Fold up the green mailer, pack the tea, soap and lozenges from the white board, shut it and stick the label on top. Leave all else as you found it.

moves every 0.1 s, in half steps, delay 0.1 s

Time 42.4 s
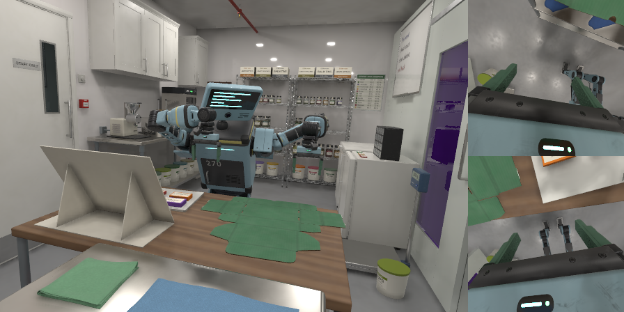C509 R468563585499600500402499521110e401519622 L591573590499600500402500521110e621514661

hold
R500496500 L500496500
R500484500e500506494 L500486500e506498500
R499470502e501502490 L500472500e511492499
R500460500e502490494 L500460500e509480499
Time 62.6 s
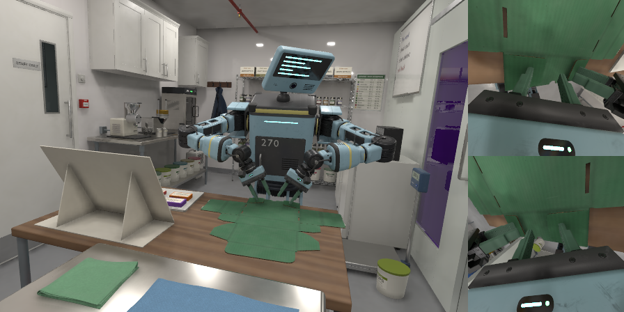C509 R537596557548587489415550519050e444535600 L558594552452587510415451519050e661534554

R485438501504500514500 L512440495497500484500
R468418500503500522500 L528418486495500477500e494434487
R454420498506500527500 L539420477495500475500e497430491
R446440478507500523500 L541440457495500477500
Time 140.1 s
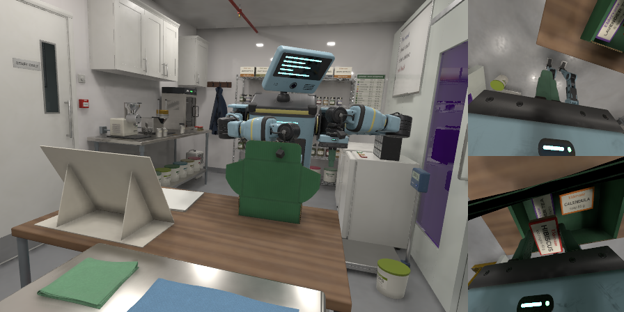C509 R553575522500600499404500527049e494521573 L606554551501600500402501522000e681510565

R501570498e506530502
R501566498
R500556500
R500544500
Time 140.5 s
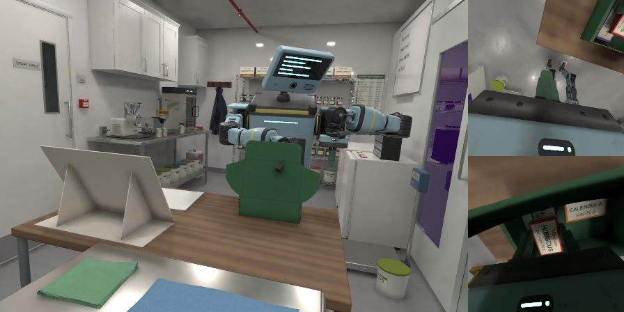C509 R553589522500600500404500527049e496528573 L606554550501600500402501522000e681510565

R500536500
R500530500500500500511
R500518500
hold
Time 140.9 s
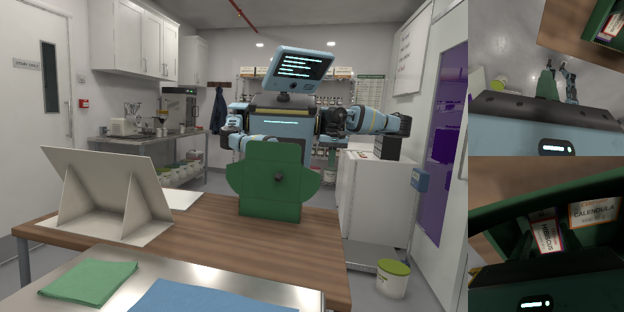C509 R553596522500600500404500527060e497532574 L606554550501600500402501522000e681510565

hold
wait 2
R500464500
R500426500
R500404500e492446493
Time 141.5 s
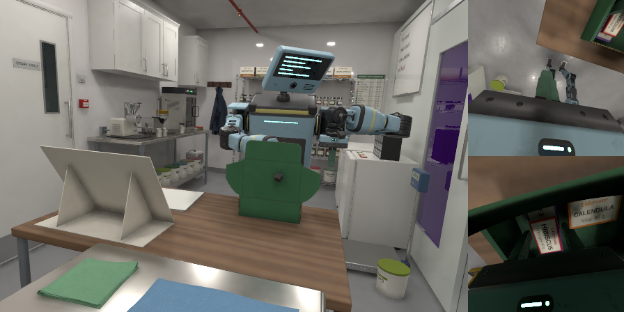C509 R553590522500600499404500527060e495528573 L606554550501600500402501522000e681510565

R501402503e496442494
R500406500
R499420502
R499452502
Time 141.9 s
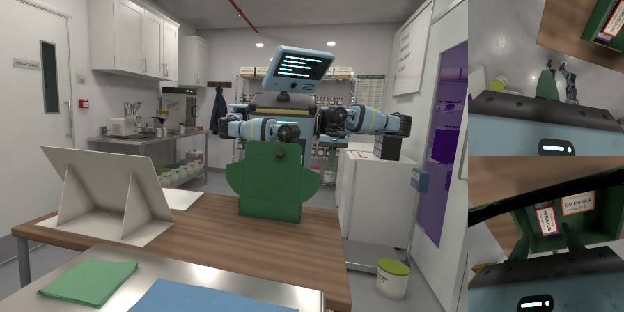C509 R553570522500600499404500527060e495517573 L606554551501600500402501522000e681510565

R500484500
hold
hold
B499499499
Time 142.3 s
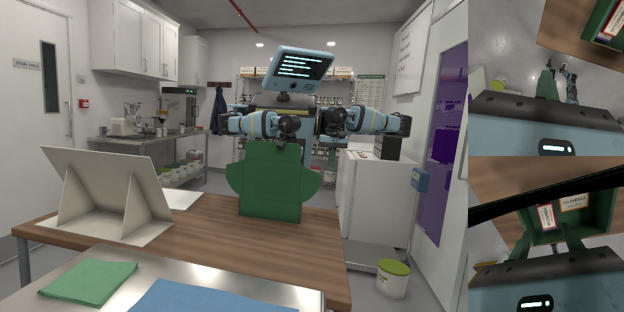C509 R553566522500600499404500527060e495516573 L606554550501600500402501522000e681510565

B492496493
B480491484
B473488478
B477489481
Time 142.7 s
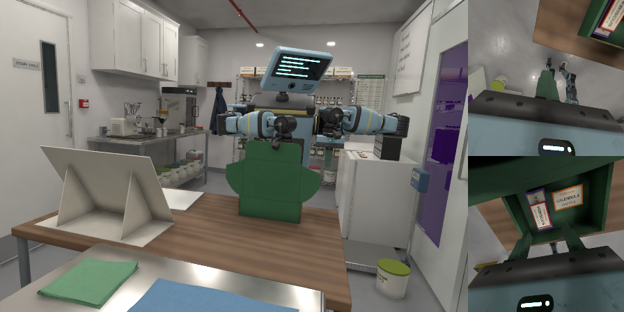C509 R546566530500600500405500531060e490516583 L600554556501600500403501526000e675510568

B489494491
hold
hold
hold
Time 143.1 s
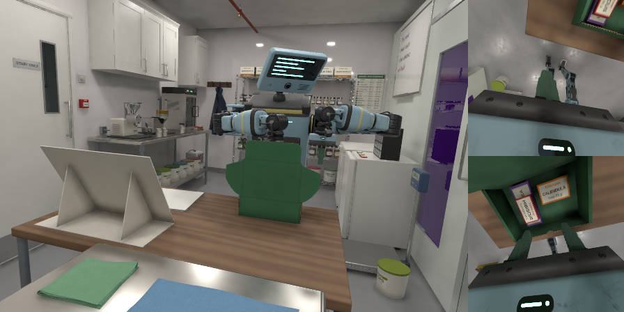C509 R544566533500600500405500532060e488516587 L598555558501600500404501527000e673510569

hold
hold
hold
hold
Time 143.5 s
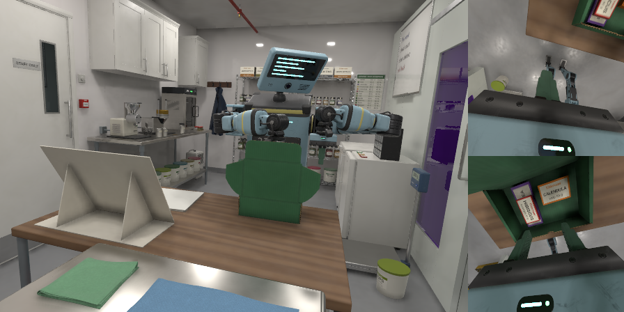C509 R544566534500600499405500532060e488516587 L598554559501600500404501527000e673510569

hold
hold
R482494505494488498495 L495496484497512503536
R465488505489478494500 L489494463496524505500
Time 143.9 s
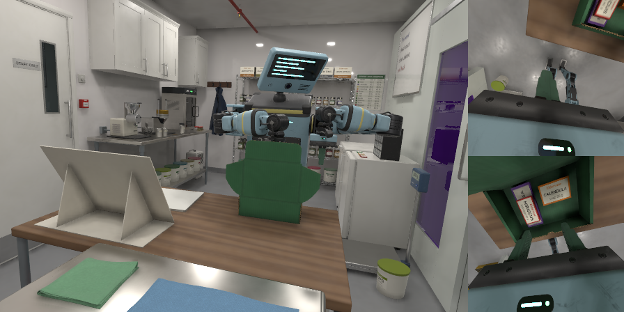C509 R542565534501600498404501529058e486516588 L597554558500600499405500531000e673510569

R454484506486472491495 L485494455496532507500
R451482507484470491495 L484492453495534509500
R453482510483468493495 L486490451495534509500
R453482510483468493495 L487490450495534509500
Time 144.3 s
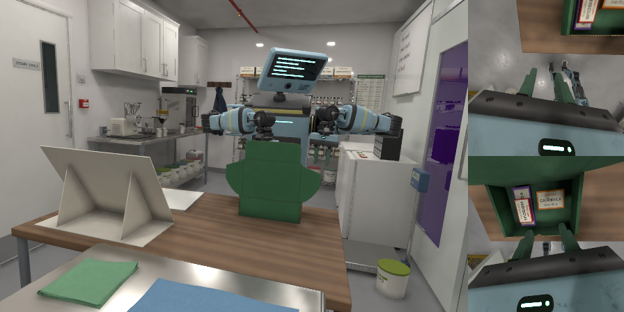C509 R532562536509599487401509506048e469517593 L594552547493600497415496553036e672511568

R453482508483468493495 L484492451493534508500
R451482507485468493495 L484492451494534506500
R453482508486468491495e437500538 L484492451496536507500
R453482510484468491496 L484492451495536509500
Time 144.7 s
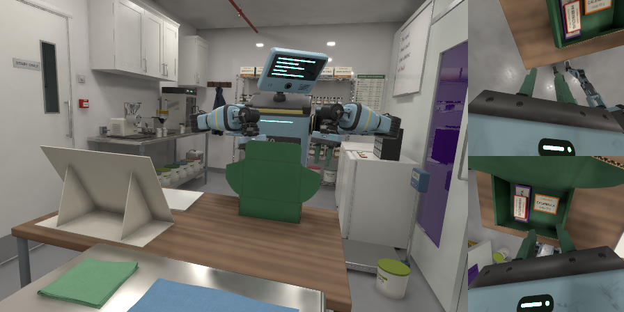C509 R522558538519596479403515480038e455517601 L591550537486599496433494574036e669512566

R453482510483468493500 L486492453493534508500e488496492
R453482510483470493500 L486490453493534508500
R453482510485470493500 L484490451495534509500
R453480510486468491500 L484492451495534509500
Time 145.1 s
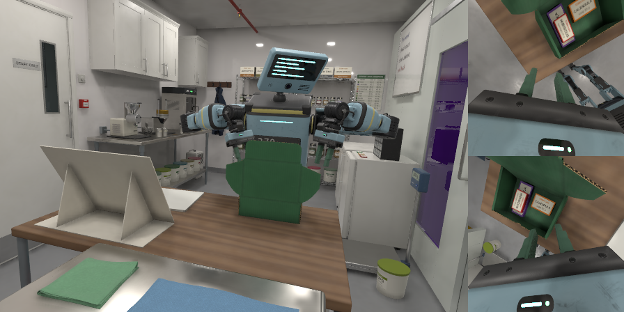C509 R511554540530591473412516456036e443519610 L587548526479598497455493589036e665512563

R454482506484468491500 L486492453495534509500
R457484503483468493500 L486490453493534508500
R461486498483468493500 L486490453493534508500
R463486490484468491500 L486492453495534509500
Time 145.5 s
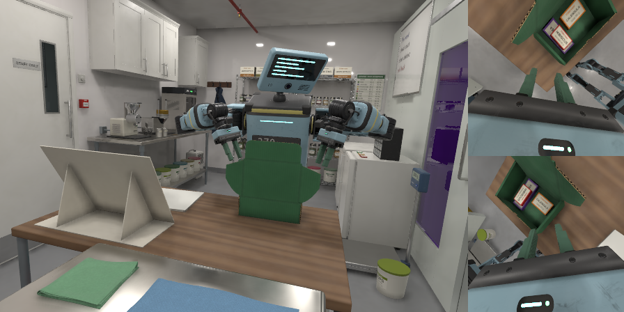C509 R502550541543586471426514434036e436522618 L584545516472596500480495598036e659513560

R466490481483468493500 L484492453495534509500
R471492474483468493500 L484492453493536508500
R473494466483468493500e509506490 L486492453494536506500
R478496459483468493500e517504480 L488492454494534506500
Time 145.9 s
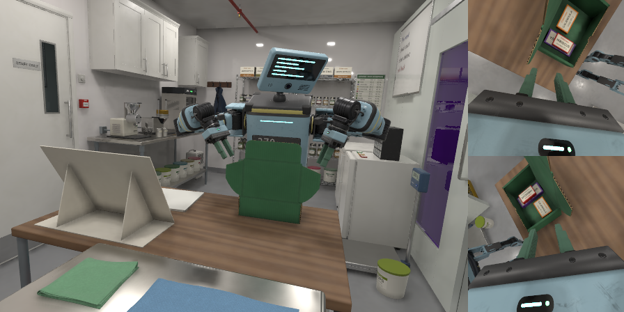C509 R495548535555579473446509417036e436525619 L580544506467594505508498600036e650513557

R481496454483468493500 L487490456495530509500
R482500452485470493500 L489494463496526507500
R481496454485472493500 L494494479497516503500
R483498463485474493500 L498498493
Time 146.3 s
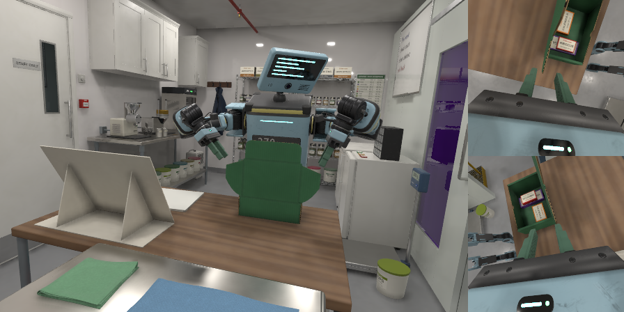C509 R491547525565573478467502406036e443526611 L578542498463593509526501596036e641512554

R492498479490484497500
L500500500498500499500
R500500500
hold
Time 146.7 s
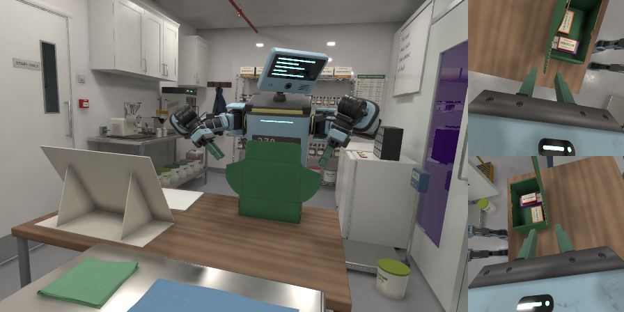C509 R490547522568571480474498404036e446526608 L578542498464593508527502596036e641512554

hold
hold
R511516497 L491518503502500501500
R523530495503500499500 L481538506
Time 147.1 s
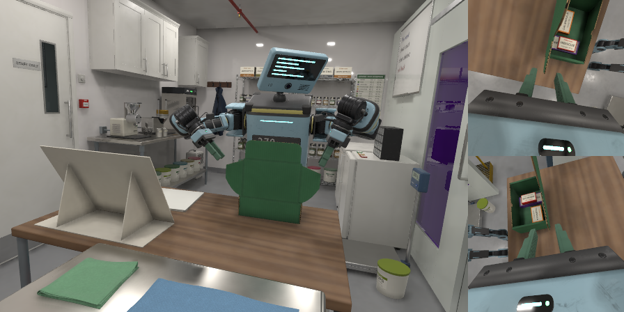C509 R490548522568571480473498404036e446526608 L577543498464593509527501596036e641512554

R530536493 L479546508e497516497
R528532490 L482540505
R528530492 L484540505500500500500
R527528494 L486540506
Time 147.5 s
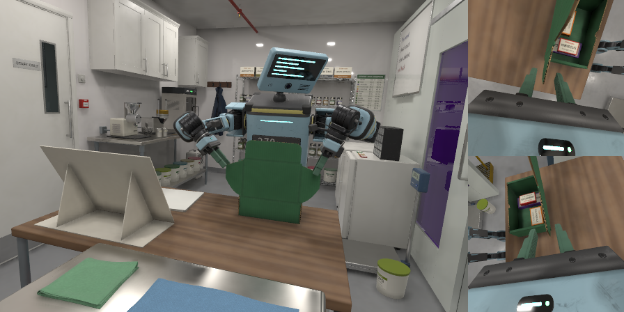C509 R497556521568571481474500404036e449530606 L573553499464593509527501596036e640516554

R516516495 L491522501
R505504497
L500500500
R499500502500502500497 L500500500500500500497
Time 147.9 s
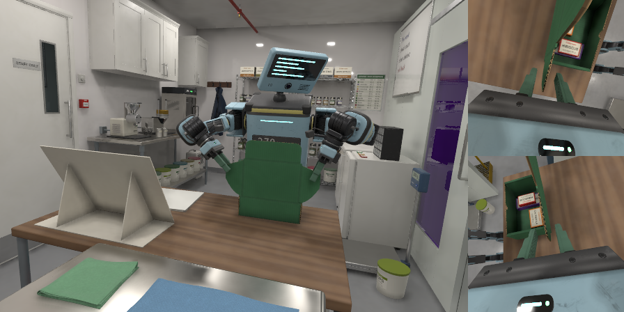C509 R499558520568571481473499404036e450531606 L572556500464593509527501596036e640518554

R500500500 L500500500
R500500500500500500497
L500500500500500500497
R500500500500500500497
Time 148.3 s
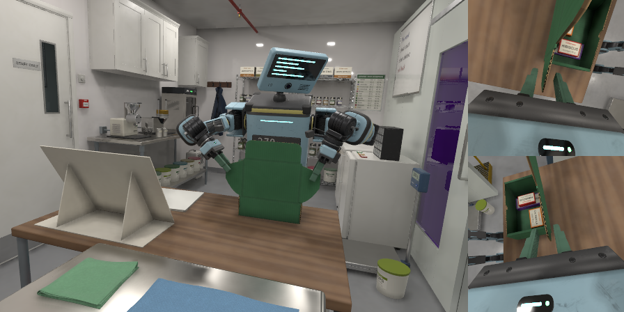C509 R499558520568571480473500404030e450531606 L572556500464593509527501596030e640518554

L500500500500500500497
R500500500500500500497
L500500500500500500497
R500500500500500500497
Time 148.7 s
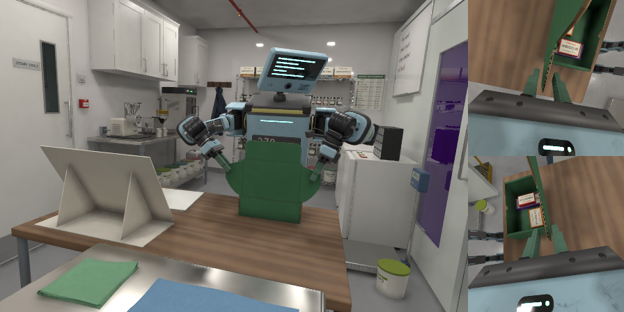C509 R499558520568571480473500404024e450531606 L572556500464593509527501596024e640518554

L500500500500500500497
R500500500500500500497
L500500500500500500497
R500500500500500500497
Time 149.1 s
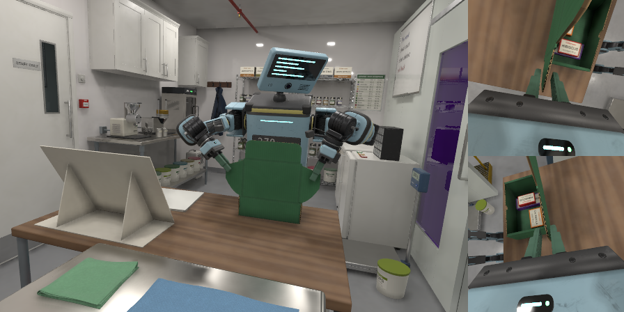C509 R499558520568571480473500404018e450531606 L572556500464593509527501596018e640518554

L500500500500500500497
R500500500500500500497
L500500500500500500497
R500500500500500500497
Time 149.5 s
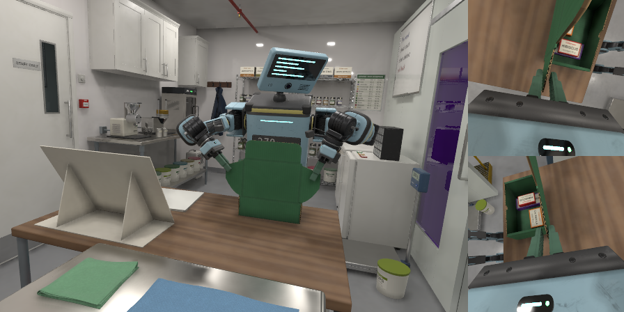C509 R499558520568571480473500404012e450531606 L572556500464593509527501596012e640518554

L500500500500500500497
R500500500500500500497
L500500500500500500497
R500500500500500500497
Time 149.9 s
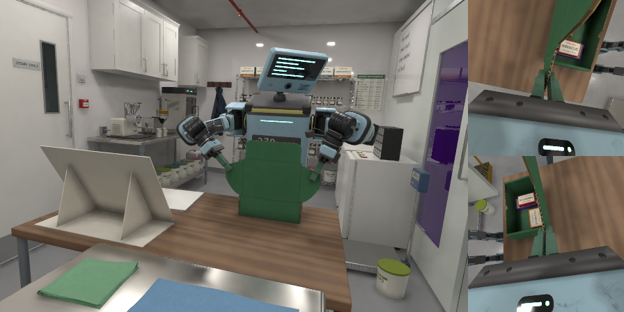C509 R499558520568571480473499404003e450531606 L572556500464593509527501596003e640518554

hold
hold
R500500500500500500506 L500500500500500500497
hold
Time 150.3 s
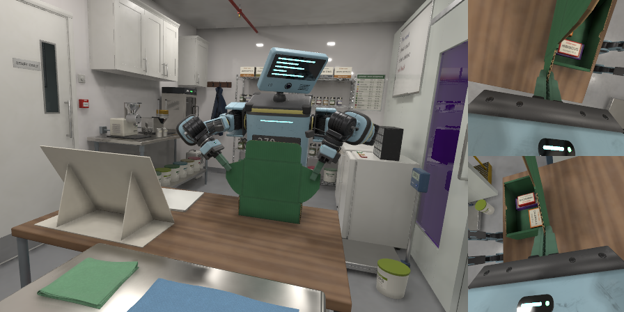C509 R499558520568571480473499404002e450531606 L572556500464593509527501596002e640518554

hold
L500500500500500500506
hold
hold
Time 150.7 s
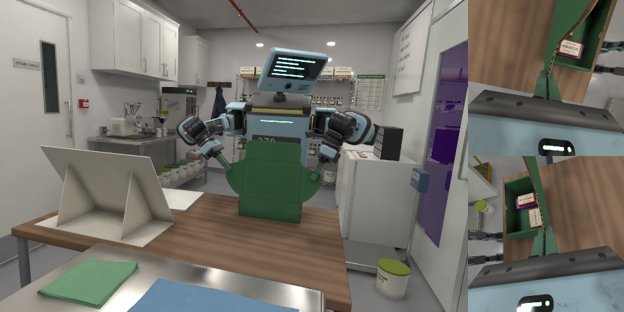C509 R499558520568571480473499404002e450531606 L572556500464593509527501596002e640518554

R503500505500512500500 L501500504500488500500
R505500510500524500500e467504529 L501500511500474500500
R506500513500532500500e461502536 L501500515500468500500
R506500513500536500500 L499500515502466501500
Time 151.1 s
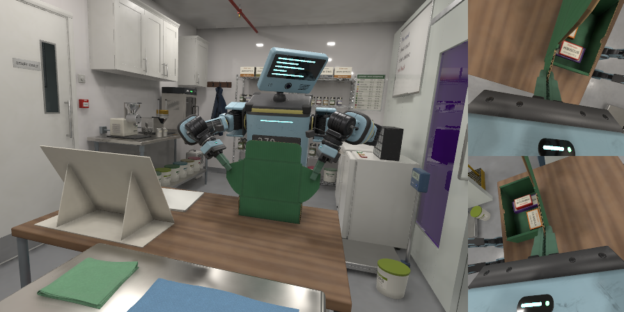C509 R499558521564571470458499409002e444532611 L572556501463593503511501599002e645519555

R508500513500536500500 L498500514502464501500
R509500511500536500500 L497500516500464500500
R509502511500536500500 L497500516500464500500
R511502510500536500500 L497500516500464500500e523492507
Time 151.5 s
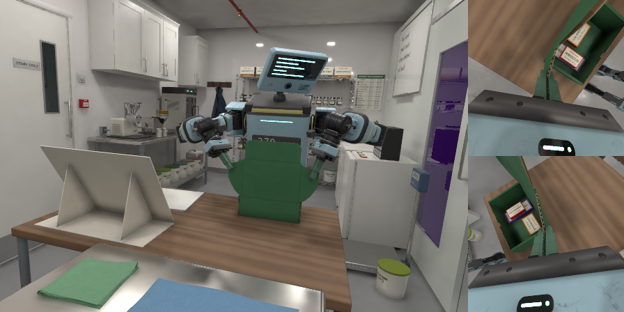C509 R501558524553570453435499424002e438532618 L572556504463593493484501599002e651519557

R511502510500536500500 L495500515499464502500e519490506
R511502510500534500500 L493498515499464502500
R512502508500534500500 L493498515500464500500
R514502509500536500500 L494500513499464502500
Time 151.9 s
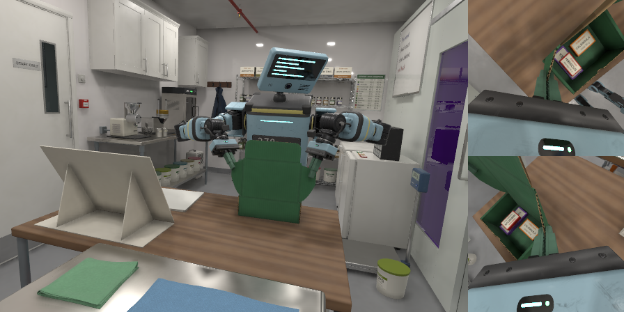C509 R503558527539570439417498445002e436531621 L571556508466592482457502590002e655518558

R515502507500536500500e508498490 L492500512499464502500
R513504506500536500500 L492498512499464502500
R513504504498536499500 L489500513497464501500
R513504504498536499500 L489500513497464501500
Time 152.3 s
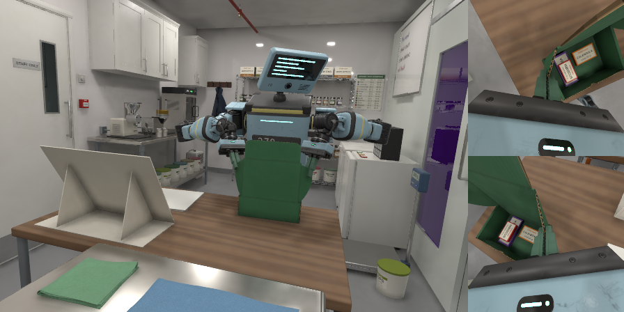C509 R507558528521568430405498470002e439532618 L569556511471591472434502575002e655517558

R513504504498536499500 L490500511499466502500
R514504502498536499500 L488500511499466504500
R514504502498534499500 L488502511497464503500e485492493
R514504502498536499500e538506466 L488502511497464503500
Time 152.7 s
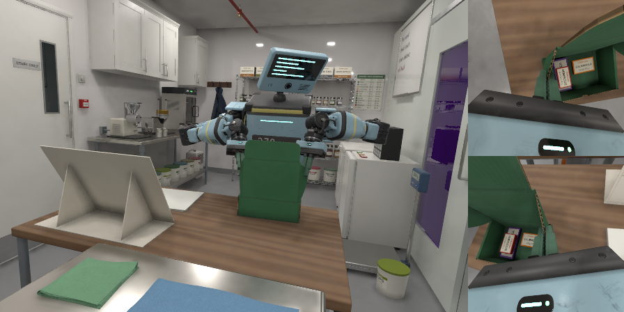C509 R510558529501566425400498497002e445535612 L567557513478590463416502554002e652516557

R513506504496536499500 L488502511496466505500
R513506504492534499500 L489502513494468504500
R513510506489532501500 L491506516489468507500
R514510509485532499500 L491508516487470508500
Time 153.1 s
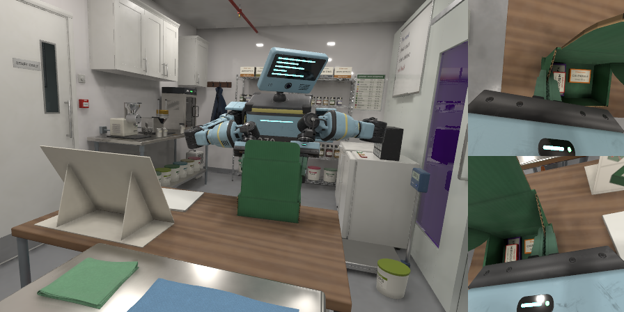C509 R513559530482561423403500522003e454538605 L565557516485587454405501531002e649517556

R513514511480528502500 L493510517482474509500
R510516514477520505500 L498514518478480510500
R508520520473512506500e513522500 L501518521474488510500
R505524523468506508500 L505522525470496509500
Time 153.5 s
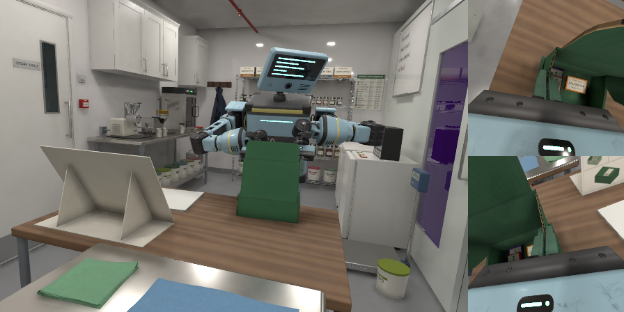C509 R516562533469546417407504537003e460544603 L564560520487577437401497516002e649520556

R503526522467502510500 L507526525467500510500
R504526520469500511500 L507528523468500508500e517530507
R503526518471500512500 L506528521470502509500
R502522513474500510500 L505524516475502507500
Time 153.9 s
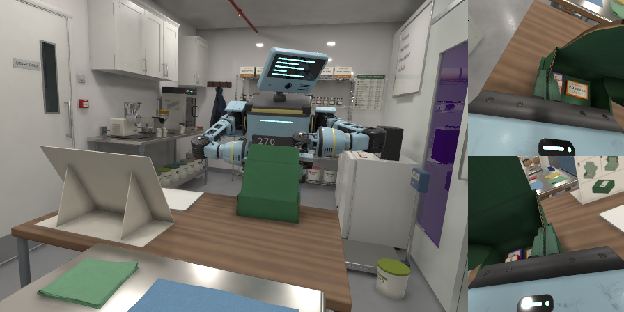C509 R517568538467521408407506535002e460550606 L566565524482557420402495518002e652527558

R502514507486500506500 L505516510486502504500
hold
L501504503
hold
L499504502504500501523
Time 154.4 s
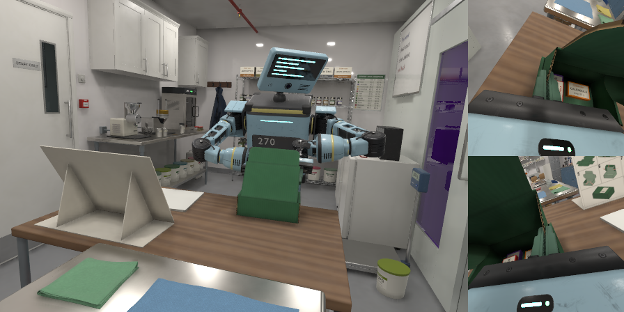C509 R517569539467514407406507534002e461552607 L566567525481550416402494519002e652530559

hold
L500500500502500501500
hold
L501496504
